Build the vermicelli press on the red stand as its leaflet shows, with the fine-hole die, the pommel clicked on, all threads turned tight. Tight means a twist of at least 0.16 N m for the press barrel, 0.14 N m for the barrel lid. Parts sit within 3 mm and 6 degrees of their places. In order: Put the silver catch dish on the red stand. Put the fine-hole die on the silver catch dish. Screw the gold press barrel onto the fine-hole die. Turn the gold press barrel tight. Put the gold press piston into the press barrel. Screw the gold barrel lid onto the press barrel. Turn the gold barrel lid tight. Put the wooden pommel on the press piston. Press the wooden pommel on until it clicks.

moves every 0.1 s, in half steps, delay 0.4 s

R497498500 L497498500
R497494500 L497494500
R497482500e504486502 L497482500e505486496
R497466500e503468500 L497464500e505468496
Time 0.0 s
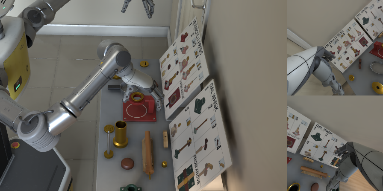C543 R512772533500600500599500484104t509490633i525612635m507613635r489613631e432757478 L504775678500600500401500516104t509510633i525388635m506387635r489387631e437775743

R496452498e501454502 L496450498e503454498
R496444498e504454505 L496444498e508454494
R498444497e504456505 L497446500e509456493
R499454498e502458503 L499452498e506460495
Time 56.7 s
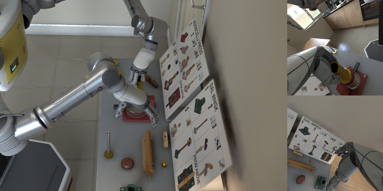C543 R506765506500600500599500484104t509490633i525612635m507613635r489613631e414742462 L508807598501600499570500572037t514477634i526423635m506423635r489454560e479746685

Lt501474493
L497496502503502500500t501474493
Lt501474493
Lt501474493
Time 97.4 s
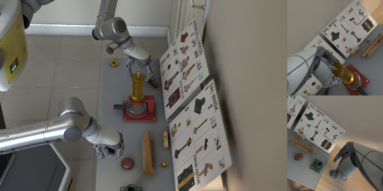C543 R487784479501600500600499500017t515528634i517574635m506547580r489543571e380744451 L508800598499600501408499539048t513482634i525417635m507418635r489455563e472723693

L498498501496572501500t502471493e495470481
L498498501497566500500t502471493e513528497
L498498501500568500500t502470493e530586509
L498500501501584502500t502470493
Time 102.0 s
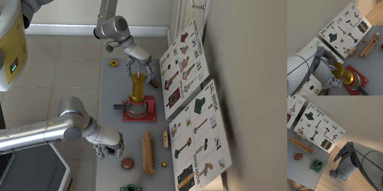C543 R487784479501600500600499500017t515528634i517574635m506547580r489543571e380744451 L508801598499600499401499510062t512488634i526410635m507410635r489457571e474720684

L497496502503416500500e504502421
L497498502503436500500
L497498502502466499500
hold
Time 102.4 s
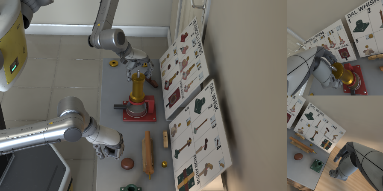C543 R487784479501600500600499500017t515528634i517574635m506547580r489543571e380744451 L508801598500600499421499439062t512488634i526410635m507410635r489457571e476719664

hold
hold
Lt500497500i500503500m500502500
Lt501495500i500505500m500505500
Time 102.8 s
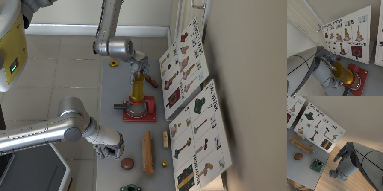C543 R487784479501600500600499500017t515528634i517574635m506547580r489543571e380744451 L508801598500600499449499414062t512488634i526410635m507410635r489457571e476719658

L500498503502502499500
Lt501496500i500505500m500505500
L497496502500502500500t500501500i500505500m500505500
L497498502500506500500i500505500m500505500
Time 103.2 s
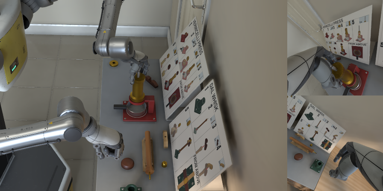C543 R487784479501600500600499500017t515528634i517574635m506547580r489543571e380744451 L508801598500600500449500414060t512487634i526411635m507411635r489457571e476719657

L498498501500524500500t500496500i499502500m500502500
L498498501500548500500t501484498i499507499m500506498r500500498
L498498501498574501500t502473495i498512497m500511496r500500497
L498498504498592501500t502471494i499515497m500514496r500500497e496502579
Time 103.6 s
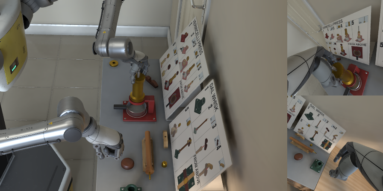C543 R487784479501600500600499500017t515528634i517574635m506547580r489543571e380744451 L508800598500600500448500415053t513485634i526416636m507416636r489457571e476719657

L500498503498602501500t502471494i498516497m500515496r500500497
L498498501497604500500t502471493r500500497e488512598
L498498501497604500500t502471493r500500497
L497498502497604500500t502471493r500500497e480520594
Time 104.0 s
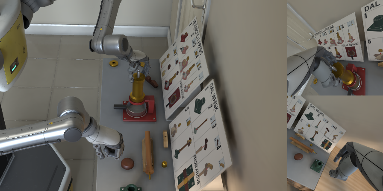C543 R487784479501600500600499500017t515528634i517574635m506547580r489543571e380744451 L508800598500600501418500443049t513482634i526417635m507417635r489457569e476719669

L497498502497604500500t502471493r500499497
L497498502498604501500t502471493i499515497r500499497
L498498501498596501500t502471493e479492542
L497500502497588502500t501471493r500499498e481460505
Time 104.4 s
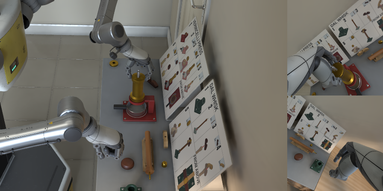C543 R487784479501600500600499500017t515528634i517574635m506547580r489543571e380744451 L508800598500600501401499515048t513482634i526418635m507418635r489457565e473721689

L497500502497580502500t501471493
L500498503498570501500t501472493r500499499e498478481
L500498500498564501500t501471493r500498499e516538500
L498500501500566500500t501471493e531592514
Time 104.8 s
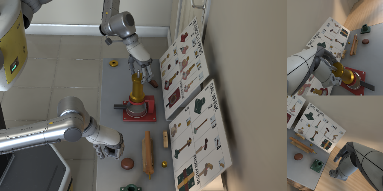C543 R487784479500600500600500500017t515528634i517574635m506547580r489543571e380744451 L508801598500600502436499577048t513482634i526418635m507418635r489456562e468718698

L500498503501582502500t502470493
L498498504500598503500t501470493
R497500500501500502500 L497498502500604503500t501471493
L497498502500606503500t501471493
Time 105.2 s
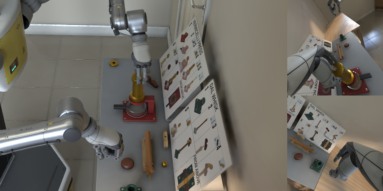C543 R486784479501600500600499500017t515528634i517574635m506547580r489543571e380744451 L509801598501600501483499598048t513483634i527419635m507418635r489454560e470723698

L497498502502606503500t501471493e535544399
L497498502502606503500t501471493
L497498502504604502500t501471493e521516384
L497498502503600500500t501471493e515500386
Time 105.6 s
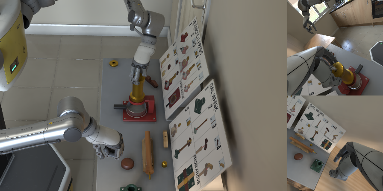C543 R487784479500600500600500500017t515528634i517574635m506547580r489543571e380744451 L509801598501600500550499587048t513482634i527418635m507418635r489453560e478740689

L497498502503586500500t501471493
L497498502503564500500t501471493
L497498502503534500500t501471493
Lt501471493
